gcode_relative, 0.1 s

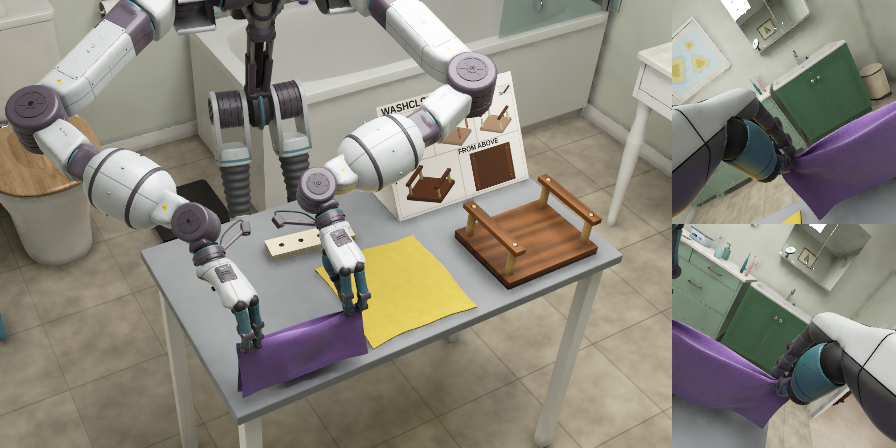R 840 -260 954, 38 7 -92, 91 15 38, 0, tips 22 47 154, 34 66 156, 8 66 155. L 809 -37 955, 38 7 -92, -91 -17 -39, 0, tips 20 -47 153, 33 -64 154, 7 -66 155. Base. Camera 1981 -495 2221, -72 26 -64, 32 95 2

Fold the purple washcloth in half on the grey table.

T1 G91 G1 X-15.6 Y-2.8 Z-7.7 A0.0 B0.6 C0.0 S0.0
T2 G91 G1 X-15.2 Y-2.8 Z-7.4 A0.0 B0.5 C0.0 S0.0
